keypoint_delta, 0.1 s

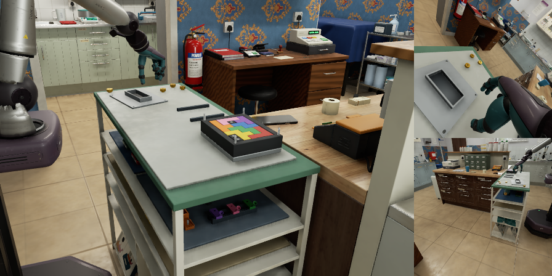R -206 322 1302, 0 100 0, 58 0 82, 67, tips 15 5 124, 24 88 125, 6 88 125, -10 40 66, -21 39 59. Base. Camera 1294, 1 40 92, 100 -2 0

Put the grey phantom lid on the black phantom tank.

R459501543493500511508500487t500501501i500499501m500500500r500500500l501500500 B500500500
